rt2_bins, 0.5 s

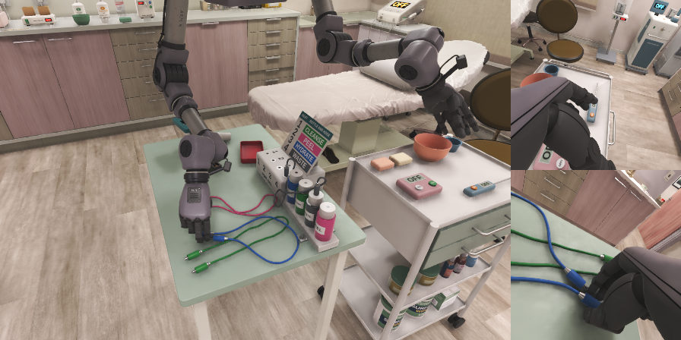R 390 -420 15, -1 -2 -100, 85 -53 0, 18, tips 14 30 124, 22 64 125, 5 63 125, -11 40 66, -27 37 59. L 695 177 262, 70 -7 -71, 15 -96 25, 96, tips 15 12 123, 26 -105 124, 5 -106 125, -16 -106 122, -40 -102 103. Base. Camera 947 -662 623, -67 49 -57, 59 81 0

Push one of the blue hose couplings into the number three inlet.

0 130 131 127 128 128 128 206 129 128 128 128 128 128 128 128 128 128 128 128 128 128 128 128 128 128 128 128 128 0 128 128 128 128 128 128 128 128 128 128 128 128 128 128 128 128 128 128
